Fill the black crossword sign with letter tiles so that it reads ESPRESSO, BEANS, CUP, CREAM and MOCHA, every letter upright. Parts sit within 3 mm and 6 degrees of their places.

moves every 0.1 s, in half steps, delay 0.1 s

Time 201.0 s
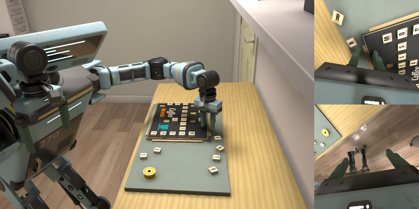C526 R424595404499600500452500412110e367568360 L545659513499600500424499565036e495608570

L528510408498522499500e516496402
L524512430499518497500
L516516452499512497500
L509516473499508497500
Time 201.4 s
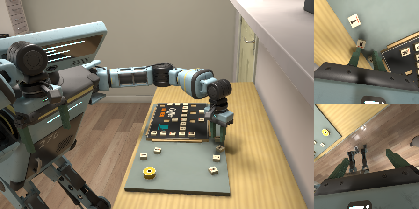C526 R423595404499600500453500412110e367568360 L551661491499600500438499578036e499608546

L505512489
L502508496500500500500
hold
L500502500
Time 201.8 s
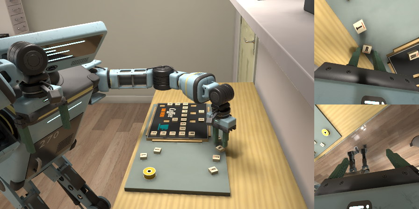C526 R424595404499600500453500412110e367568360 L552663488500600500440500580036e499609544

hold
hold
hold
L499512502
L499522502
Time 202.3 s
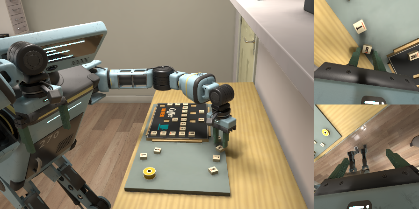C526 R423595404499600500452500412110e367568360 L552664488500600500439500580036e499609544

L499524502
L500516500
L500510500
hold
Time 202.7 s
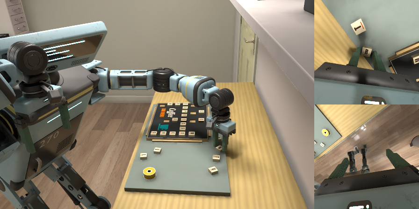C526 R424595404499600500452500412110e367568360 L552668489500600500439500580036e499611544

L500502500
L500500500500500500464
hold
hold
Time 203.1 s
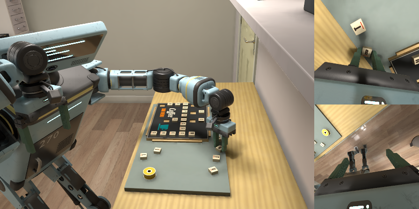C526 R424595404499600500452500412110e367568360 L552669489500600500439500580026e499612544

hold
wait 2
L500488500
L500474500
L497466507500490500500
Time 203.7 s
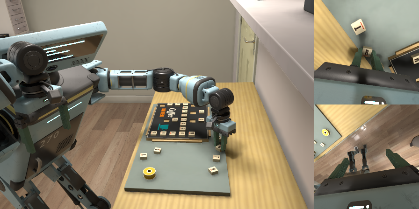C526 R424595404499600500452500412110e367568360 L552667489500600500439500580026e499611544

L492466518500478500500
L486470538500458500500
L481476555499438502500e496486566
L475482570499420502500e489490582
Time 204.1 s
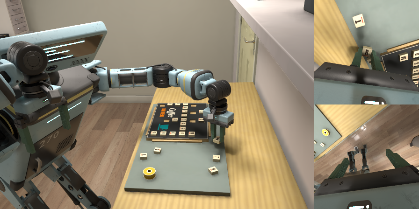C526 R424595404499600500452500412110e367568360 L549660496500600500418500558026e498608554

L471488579499410502500e485494585
L470494581498406504500e478498586
L469500583498404504500e476502581
L470500581501404503500e472504577
